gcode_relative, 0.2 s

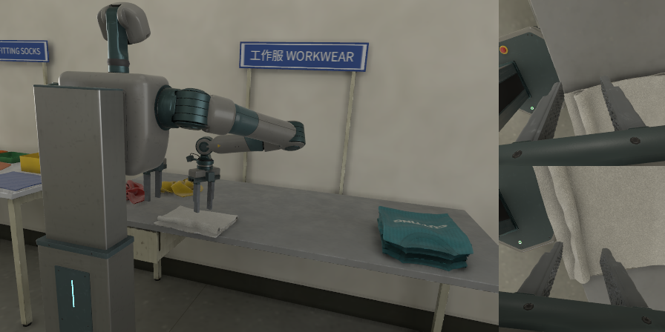R 355 -159 893, -3 1 -100, 89 -46 -3, 56. L 376 88 903, -3 0 -100, 99 -15 -3, 55. Base. Camera -874 -691 1375, 94 26 -22, 28 -96 5

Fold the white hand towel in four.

T1 G91 G1 X9.6 Y19.4 Z2.5 A-0.4 B-0.7 C-7.6 S52.8
T2 G91 G1 X13.4 Y20.6 Z8.8 A-0.1 B-0.4 C-1.9 S52.2
